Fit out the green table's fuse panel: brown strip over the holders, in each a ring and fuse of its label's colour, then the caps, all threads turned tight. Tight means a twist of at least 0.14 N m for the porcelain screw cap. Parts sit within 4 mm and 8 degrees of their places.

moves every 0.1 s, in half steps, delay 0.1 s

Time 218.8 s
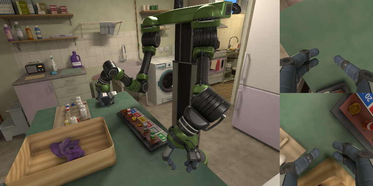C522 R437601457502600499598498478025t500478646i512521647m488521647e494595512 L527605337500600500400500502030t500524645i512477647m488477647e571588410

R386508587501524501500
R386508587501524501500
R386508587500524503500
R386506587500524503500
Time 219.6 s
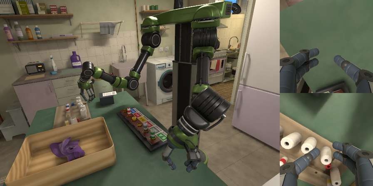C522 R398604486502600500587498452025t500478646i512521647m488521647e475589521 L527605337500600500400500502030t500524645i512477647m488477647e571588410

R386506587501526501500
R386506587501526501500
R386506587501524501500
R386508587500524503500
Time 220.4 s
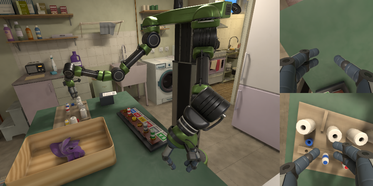C522 R359608514501600500570499429025t500478646i512521647m488521647e451571529 L527605337500600500400500502030t500524645i512477647m488477647e571588410

R457524534
R481520515
hold
hold
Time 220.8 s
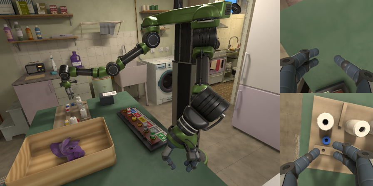C522 R349612522501600501565500424025t500478646i512521647m488521647e444561531 L527605337500600500400500502030t500524645i512477647m488477647e571588410

R501498501499500501500
hold
hold
R507514504499500501500
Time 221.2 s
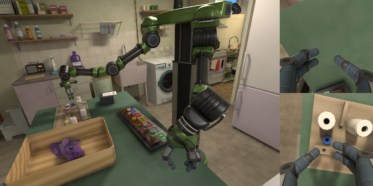C522 R349612522501600500565500424025t500478646i512521647m488521647e444561532 L527605337500600500400500502030t500524645i512477647m488477647e571588410

R510530504
R510554504
R506566503
R503562503
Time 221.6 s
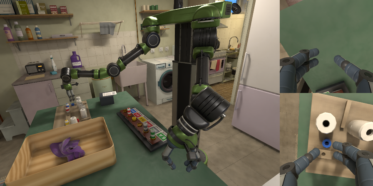C522 R350618522500600500565500424025t500478646i512521647m488521647e445563532 L527605337500600500400500502030t500524645i512477647m488477647e571588410

R503546503
R504526501
hold
hold
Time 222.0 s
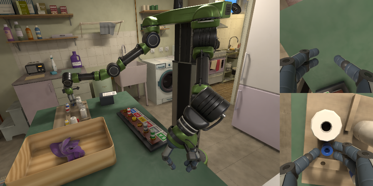C522 R350626522500600500565500424025t500478646i512521647m488521647e445563532 L527605337500600500400500502030t500524645i512477647m488477647e571588410

Rt500504500i500496500m500496500
Rt500505500i500495500m500495500
Rt500505500m500495500
Rt500505500i500495500m500495500
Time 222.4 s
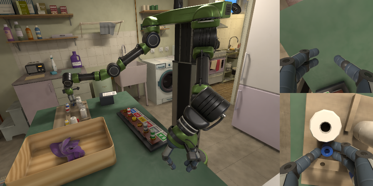C522 R350626522500600500565500424019t500482646i512518647m488518647e445564532 L527605337500600500400500502030t500524645i512477647m488477647e571588410

Rt500501500i500495500m500495500
Rt500504498i500498499m500498499
Rt500507497i500496498m500496498
Rt500511495i500495497m500495497
R501496501t500509497i500494498m500494498
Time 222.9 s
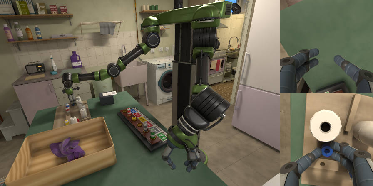C522 R350626522500600500565500424016t500483645i512516647m488516647e445564532 L527605337500600500400500502030t500524645i512477647m488477647e571588410

R501482501i500493497m500493497
R504462501
R511436500
R522416494i500493498m500493498
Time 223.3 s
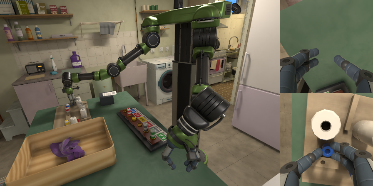C522 R350624522500600500565500424014t500484645i512516646m488516646e445564532 L527605337500600500400500502030t500524645i512477647m488477647e571588410

R552416480500490500500
R581430466500480500500
R607458455500472500500
R621478449500468500500
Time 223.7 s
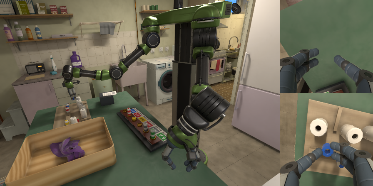C522 R356611519500600500568500427014t500484645i512516646m488516646e450571532 L527605337500600500400500502030t500524645i512477647m488477647e571588410

R628494447499468499500
R630502446500468497500
R628504445500470497500
R628506445501468499500
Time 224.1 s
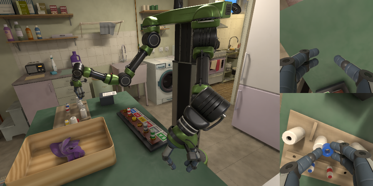C522 R377608510499600499580500440014t500484645i512516646m488516646e465586530 L527605337500600500400500502030t500524645i512477647m488477647e571588410

R627506446500468500500
R627506446500468500500
R627504446499470499500
R627504446500470497500
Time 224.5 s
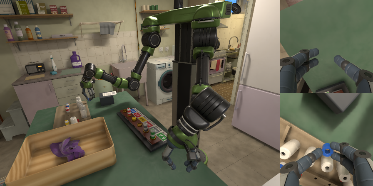C522 R398609501499600500590501456014t500484645i512516646m488516646e480596530 L527605337500600500400500502030t500524645i512477647m488477647e571588410

R626504448500470497500
R626506448500468497500
R626506448499468499500
R626506448499468499500
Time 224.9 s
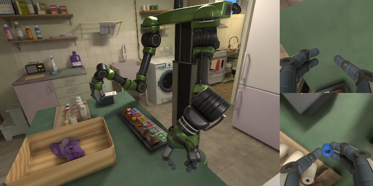C522 R419610491499600500596500473014t500484645i512516646m488516646e494602531 L527605337500600500400500502030t500524645i512477647m488477647e571588410

R626504448500470500500
R626504448501470499500
R626504448501468499500
R623506448499468499500
